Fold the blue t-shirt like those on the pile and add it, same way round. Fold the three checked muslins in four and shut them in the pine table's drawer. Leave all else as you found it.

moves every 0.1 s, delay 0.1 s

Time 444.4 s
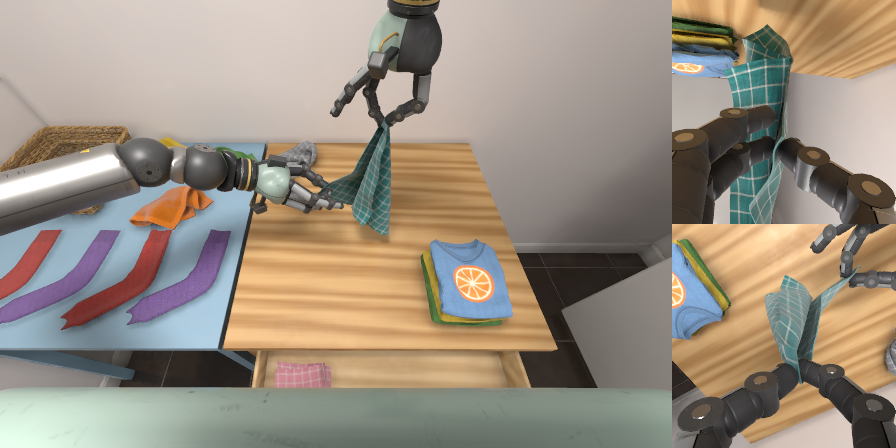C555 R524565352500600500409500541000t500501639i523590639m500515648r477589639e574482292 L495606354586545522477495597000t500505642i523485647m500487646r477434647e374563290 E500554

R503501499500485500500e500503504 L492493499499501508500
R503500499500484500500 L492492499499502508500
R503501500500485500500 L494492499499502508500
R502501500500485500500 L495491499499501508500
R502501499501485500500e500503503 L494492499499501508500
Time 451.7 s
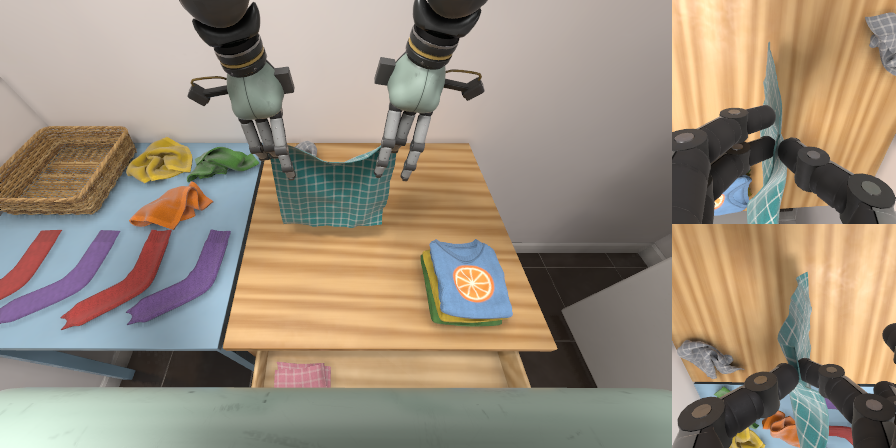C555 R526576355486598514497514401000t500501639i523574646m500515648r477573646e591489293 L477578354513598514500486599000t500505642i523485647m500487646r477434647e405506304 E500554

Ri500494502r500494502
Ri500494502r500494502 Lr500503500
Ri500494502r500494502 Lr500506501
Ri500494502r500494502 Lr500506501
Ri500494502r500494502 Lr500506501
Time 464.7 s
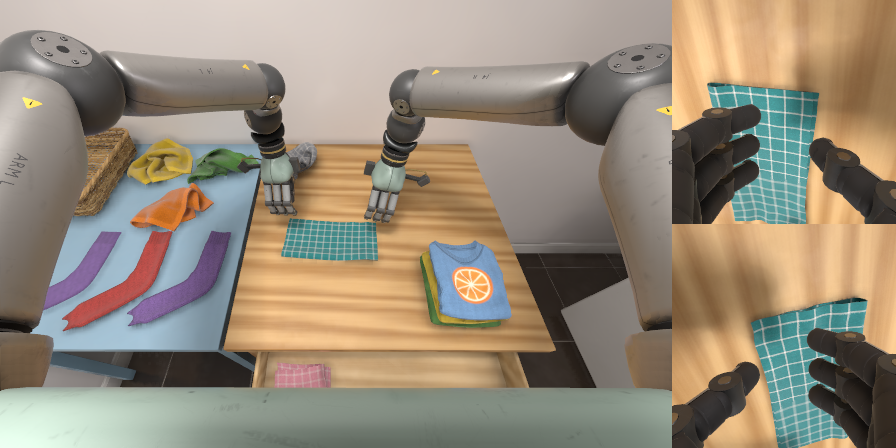C555 R528640365484597480491478403035t500473645i523525647m500526647r477525646e582539322 L470639370511597477515521597035t500528645i523475646m500475647r477475647e429537324 E500554

L499496499
hold
R500500499
hold
hold
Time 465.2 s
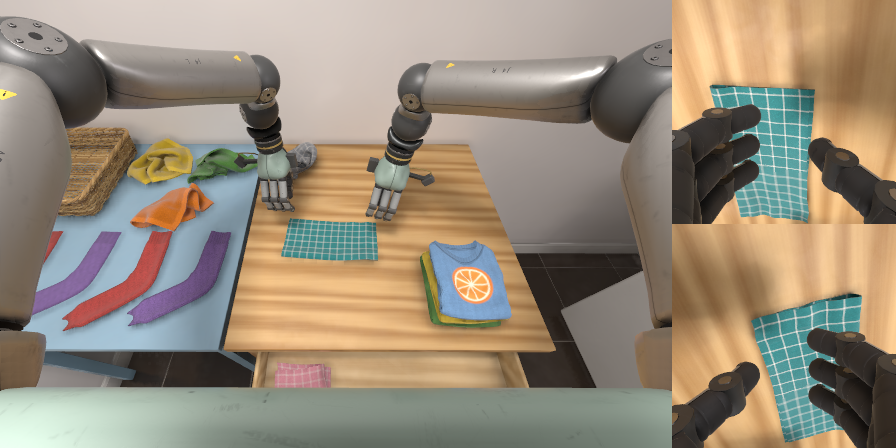C555 R529637364483597484486482403035t500473645i523525647m500526647r477525646e585538321 L469636370511597480519518597034t500527645i523475646m500475647r477475647e427535323 E500554

hold
R500499498
hold
hold
R496498489502507499500t500498500i500502500m500501500r500502500 L504499503502506500500t500501500i500499500m500499500r500499500
R491497480504513498500t500495500i500505500m500505500r500505500 L508499507504512499500t500505500i500495500m500495500r500495500
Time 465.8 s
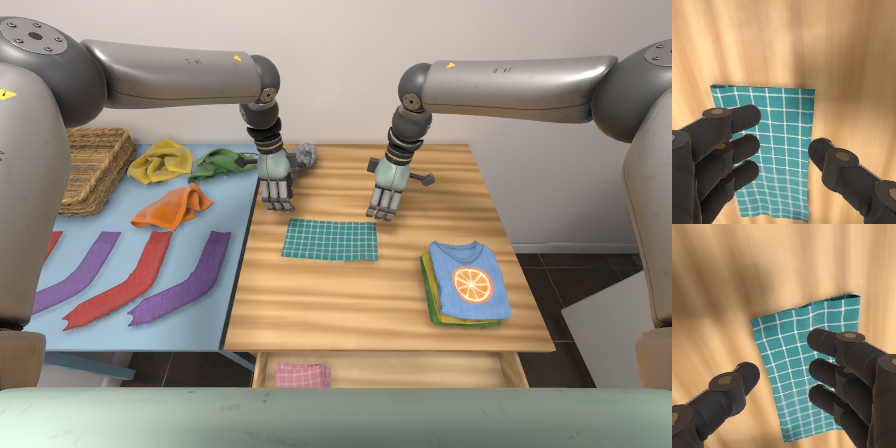C555 R529637364483597484486482403035t500473645i523525647m500526647r477525646e586538321 L469636370511597480519518597034t500527645i523475646m500475647r477475647e427535323 E500554

R490497476505514498500t500493500i500507500m500506500r500507500 L511498507505514499500t500507500i500493500m500493500r500493500
R490497477505515498500 L510498507505513499500
R489497479504515498500m500503500 L509499507504513498500e512505501
R488499482503515499500 L509500505503514498500e512511502
R487500485503515499500 L511500503503515499500
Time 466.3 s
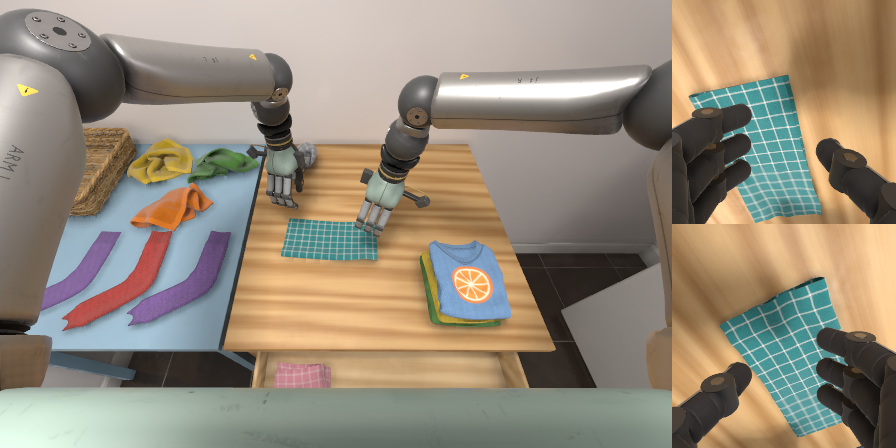C555 R524635354484599497460491409046t500467645i523532647m500531647r477531646e594538318 L474635375509599485542510590047t500533645i523468646m500468647r477468647e433533324 E500554

R487500486502515499500 L512500502502515499500
R487501486501515499500 L513501500502515499500
R488501486501515499500 L512501500502514499500
R487501487502515499500 L511500501502514498500e515508502
R487501488502516499500 L511501500501515498500
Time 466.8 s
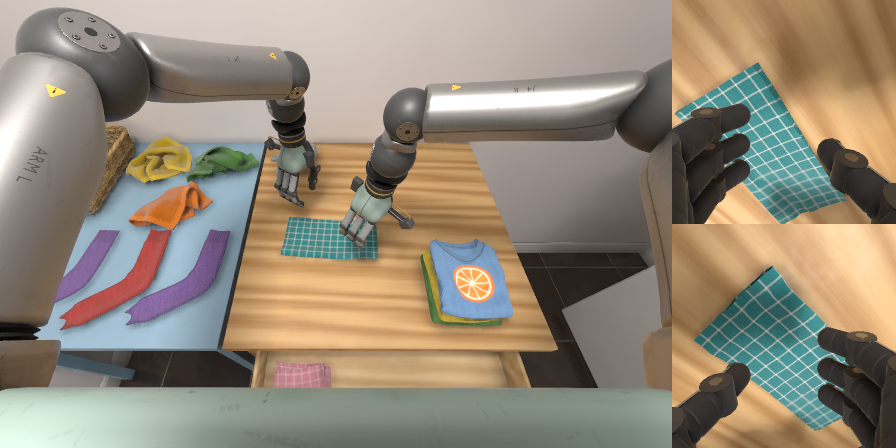C555 R517634346486599505435495424048t500466645i523532647m500532647r477532646e592540319 L481635376507599487566505575048t500533645i523468646m500468647r477468647e440533324 E500554

R487502491501516498500 L511502497501515499500
R487503493501515498500 L512503495501515499500
R487502494501515499500 L512502493501515499500
R486502494501515499500e482501505 L511502493501515499500e509508501
R487502494501515499500e480500505 L512502494501515498500e509509501
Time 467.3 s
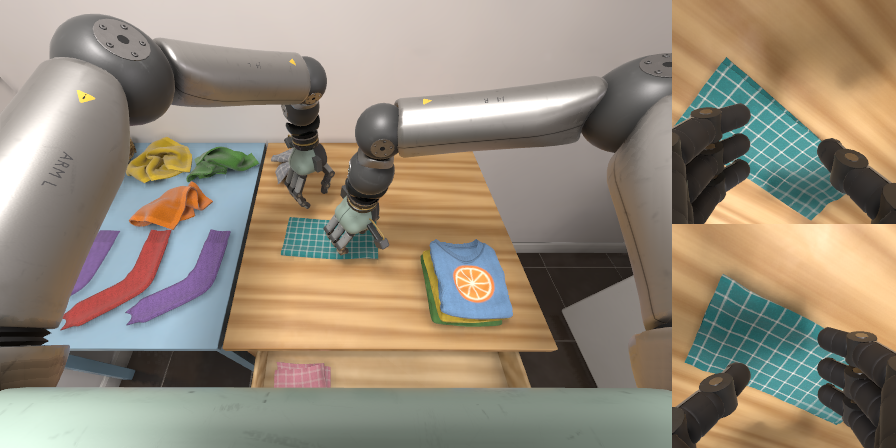C555 R510636342492599511415499447048t500466645i523532647m500532647r477532646e584542322 L487636375505599487585502553048t500533645i523468646m500468647r477468647e446534324 E500554

R487503494500516499500e479497504 L511503493500515499500e513504500
R487504495500516499500e478494504 L510504492500515499500e514501499
R489505496501515499500e479497503 L510505491500515499500
R489506497501515500500 L510506491500515500500
R490507498500516500500 L509507490500515500500e511507500
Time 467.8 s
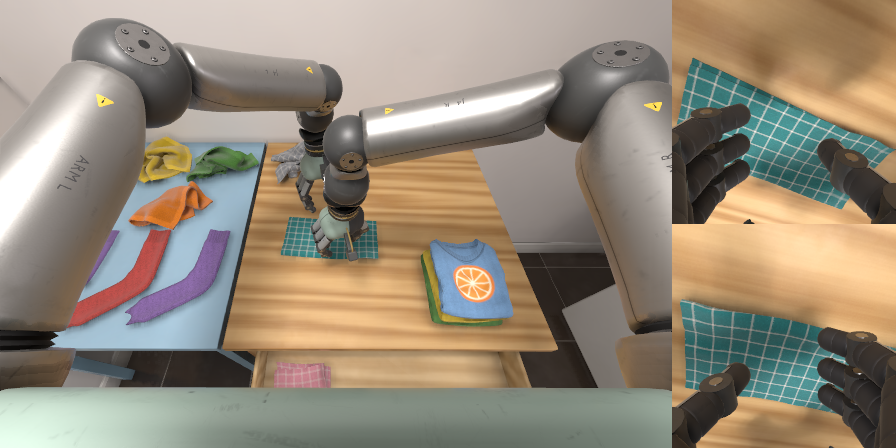C555 R503638340497599514403501474048t500466645i523532647m500532647r477532646e572540324 L494638372503599486597500526048t500533645i523468646m500468647r477468647e450535324 E500554

R491508499500516500500e483503502 L509507489500515500500e508508501
R491509499500514500500e481497501 L507509489500515500500
R492513499500511500500e484502501 L506513490501512500500
R495518499500508500500 L504518490502508500500
R498523500500506500500 L503521491503505499500
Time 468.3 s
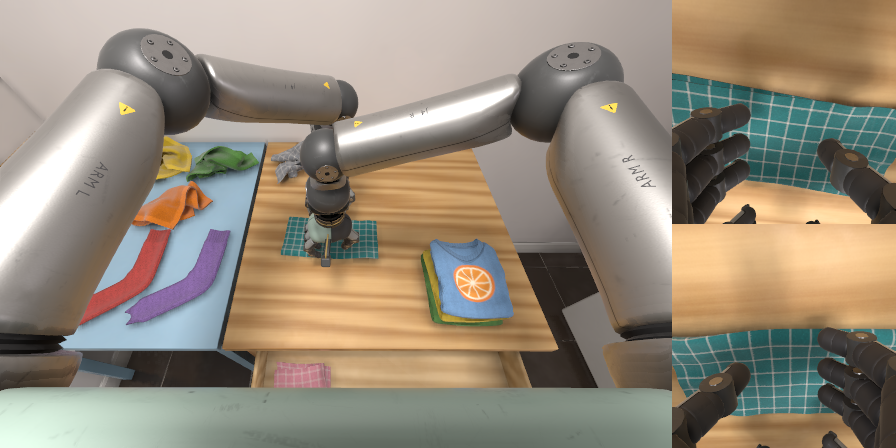C555 R498644340501599514400501501048t500466645i523532647m500532647r477532646e563541325 L498644367499599486600501499048t500534645i523468646m500468647r477468647e455538324 E500554

R500523501500503500500 L501516494
R500514501500501501500 L500507497501500500500
R500504499
R500500498500500500500
hold
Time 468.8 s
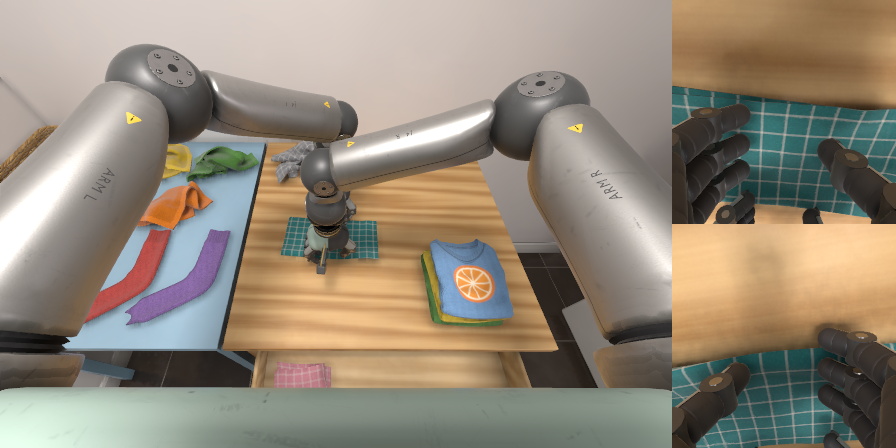C555 R498653340501599513400500507048t500466645i523532647m500532647r477532646e561548325 L499651365499599489600500494048t500534645i523468646m500468647r477468647e454541324 E500554

R500499499
L499499499
hold
R500499500
hold
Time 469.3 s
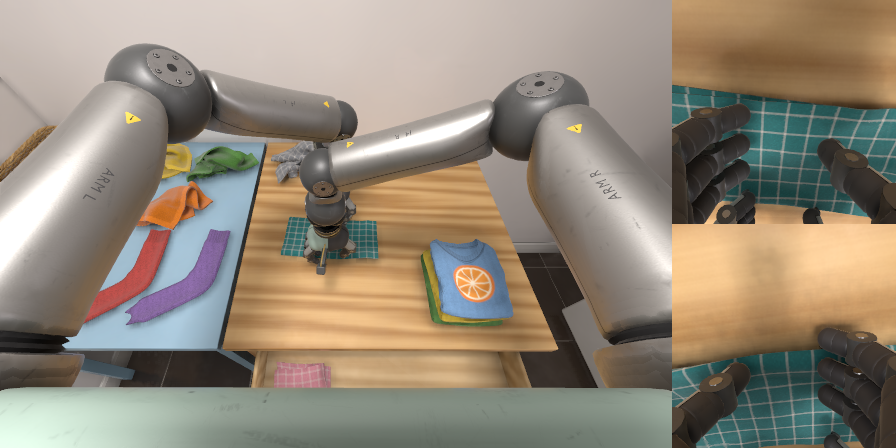C555 R498653340502599513400501507048t500466645i523532647m500532647r477532646e561548325 L499651365499599489600500494048t500533645i523468646m500468647r477468647e453541325 E500554

hold
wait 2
Le499509501
Le496516502
L500499499e496517503
L500500498e498516502
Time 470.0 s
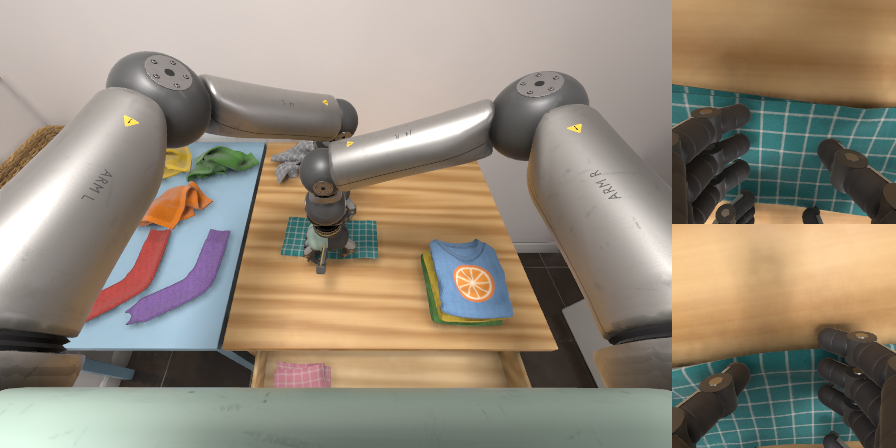C555 R498653340501599513400501507048t500466645i523532647m500532647r477532646e561548325 L499650365499599489600500494048t500534645i523468646m500468647r477468647e452544325 E500554

R500500499 L500503498500501500500e501513500
R500501499 L500505498
R500501499 L501506498
R500501499500499501500 L501506499501500500500
L500503499
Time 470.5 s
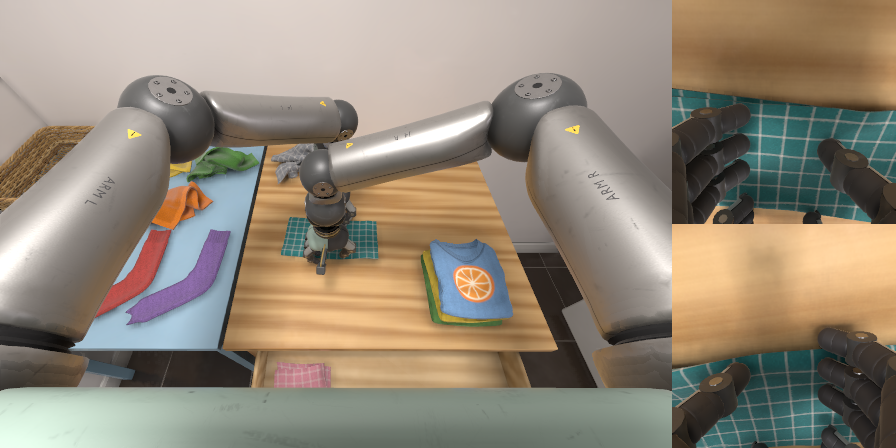C555 R498654340501599513400501507048t500466645i523532647m500532647r477532646e561549325 L499653365499599489600500493048t500534645i523468646m500468647r477468647e451549325 E500554

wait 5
L500499499
hold
hold
R500500499
R500501499 L500501499
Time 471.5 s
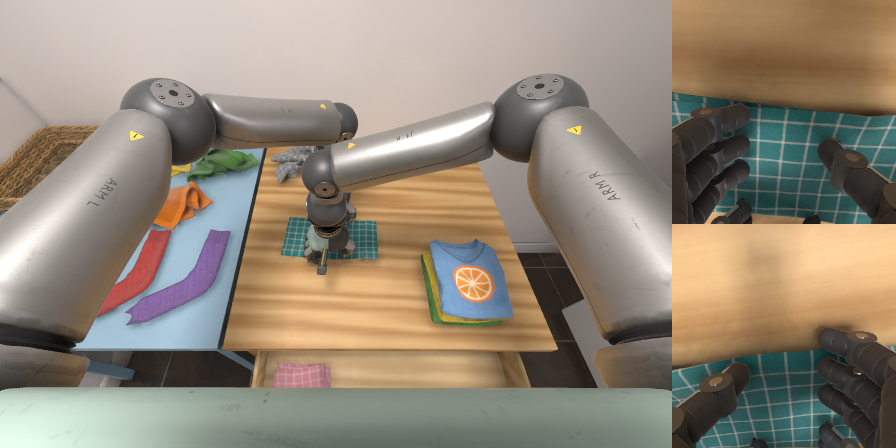C555 R498654340500599513400500506048t500466645i523532647m500532647r477532646e562549325 L499654365499599490600500494048t500534645i523468646m500468647r477468647e451550325 E500554

R500502499 L500503499
R500502500 L500503498
R500503500 L500503498
R500503499 L500503498
R501504499
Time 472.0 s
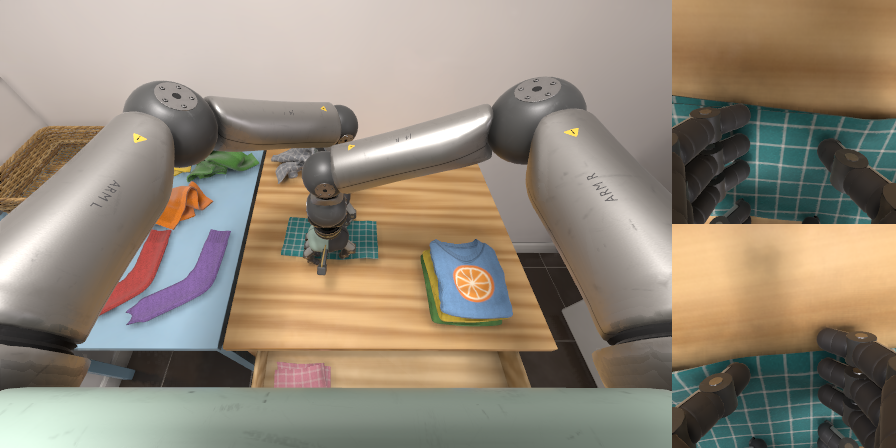C555 R497655341500599513400499506048t500466645i523532646m500532647r477532646e561550326 L499655365499600490600500494048t500534645i523468646m500468647r477468647e452551326 E500554

R501503499500500499500 L500503498i500500501
R501503499
hold
hold
Li500499502
Ri500502502
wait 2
Rt500502500i500499501m500498500r500498500 Lt500497500i500502501m500502500r500503500
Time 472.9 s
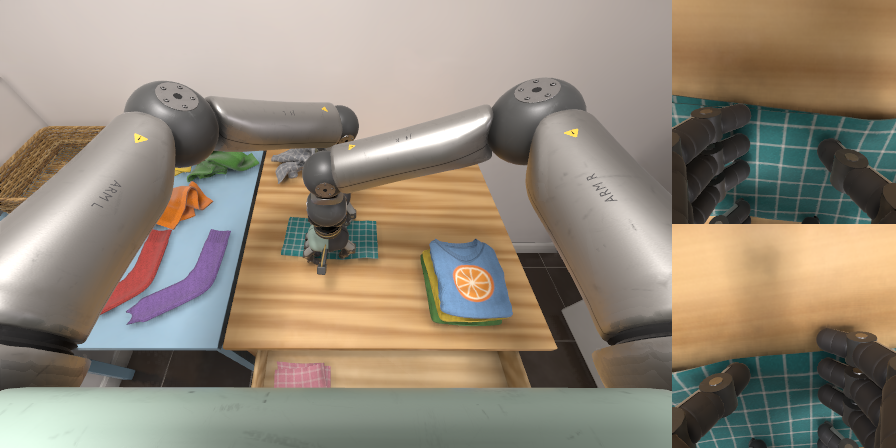C555 R497655341500599513400499506048t500466645i523531646m500532647r477532646e562550326 L499655365498600491600501494048t500534645i523468647m500468647r477468647e452551326 E500554

R501503499501500500500t500506500i500495501m500494500r500495500 L500503498500500500500t500494500i500505501m500506500r500506500
Rt500509500i500492500m500491500r500491500 L500503498501501501500t500490500i500509500m500509500r500509500
R502503499500500500500t500512500i500489500m500489500r500489500 Lt500489500i500511500m500511500r500511500
Rt500512500i500488500m500489500r500488500 Lt500488500i500512500m500512500r500512500
Rt500513500i500488500m500488500r500488500 Lt500487500i500512500m500512500r500512500
Rt500506500i500488500m500495500r500493500 Lt500494499i500512500m500506499r500506499
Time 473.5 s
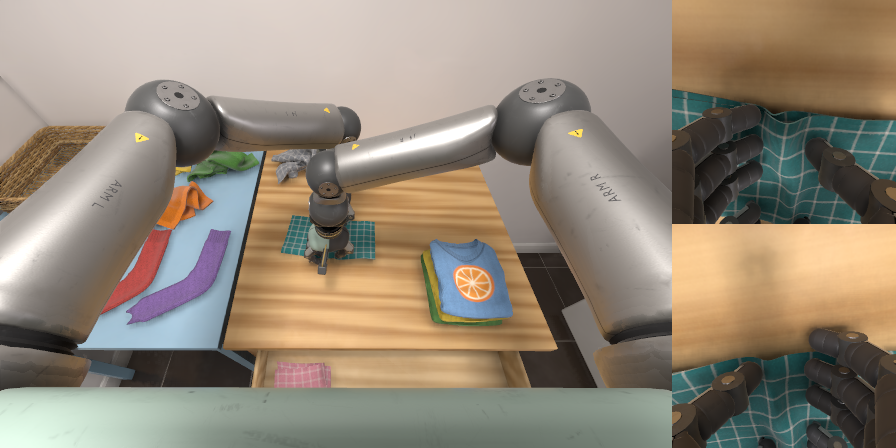C555 R497655341498599513400497506029t500475645i523526646m500522647r477523647e563550326 L499655365497600492600503493029t500524645i523475647m500477647r477478647e452550326 E500554

Rt500506500i500488500m500495500r500495500 Lt500494499i500505500m500506499r500506499
Rt500503499i500499500m500499500r500499500 Lt500496500i500504501m500504500
Rt500506498i500499499m500496499r500497499 Lt500499499i500499500m500500501r500501500
Rt500509497i500498499m500495499r500495499 L501503498t500496499i500502500m500501500r500501500
Rt500509497i500496499m500495498 Lt500492497i500504499m500504498r500503499
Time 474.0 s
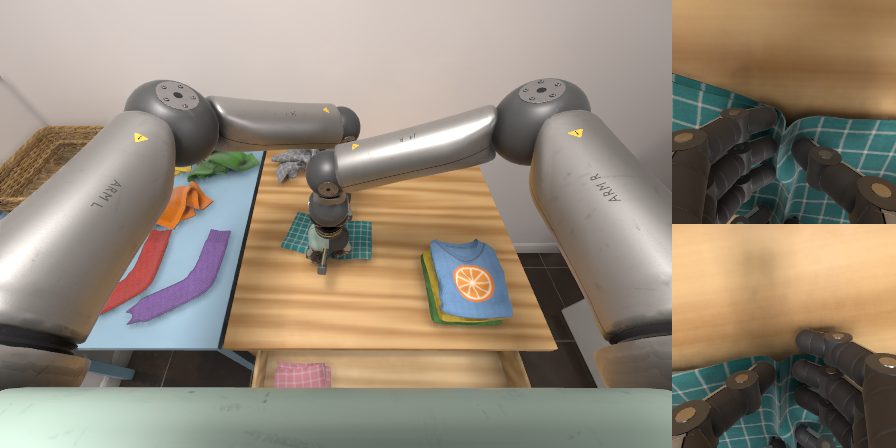C555 R497655341498599513400497506011t500485645i523517647m500514647r477513647e563550326 L499655365497600492600502493010t500515645i523486646m500488647r477488646e452550326 E500554

Rr500497499 Lt500491497i500505499r500504499
Ri500496499m500497499r500498499
R502503499t500503499i500496500
Lm500503500
Rr500499500 L500503498
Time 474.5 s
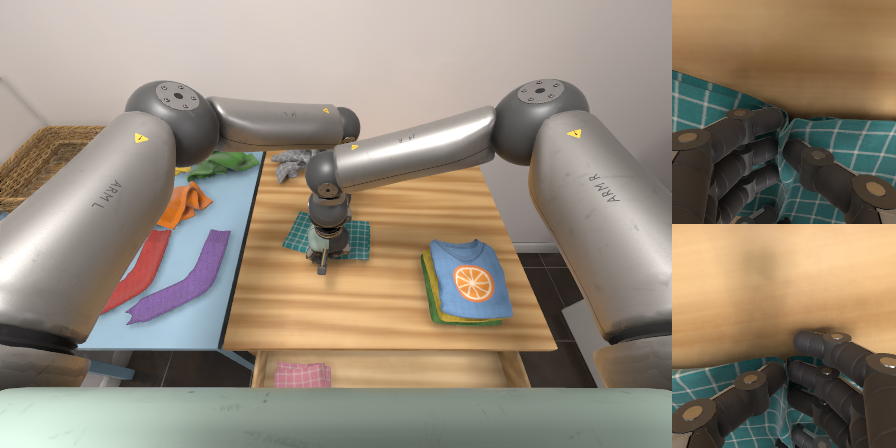C555 R497655341498599513400497506000t500492643i523515645m500510646r477508645e563550326 L499656365497600492600502493001t500508643i523490644m500489646r477491645e452550326 E500554

R503503499
Lt500498499i500500501m500502499
hold
Lt500499499
Lt500499500
Rt500502499 Lm500501500
Lt500498500m500502500
Ri500498500
R500500500500500500500 L500499499500500500500
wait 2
